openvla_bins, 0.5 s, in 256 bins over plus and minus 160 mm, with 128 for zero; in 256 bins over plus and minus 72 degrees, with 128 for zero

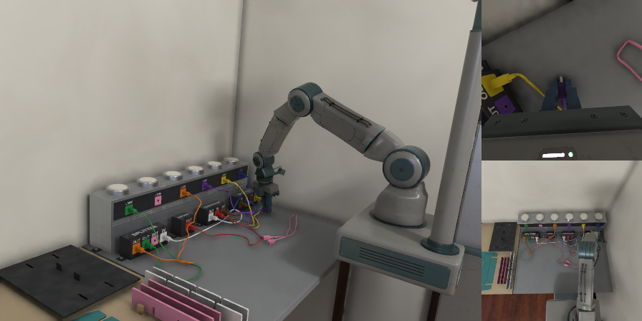R 111 202 1675, 9 93 35, 62 22 -75, 12. Camera 573, 8 -97 -22

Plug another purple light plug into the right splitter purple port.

128 108 124 135 96 118 0
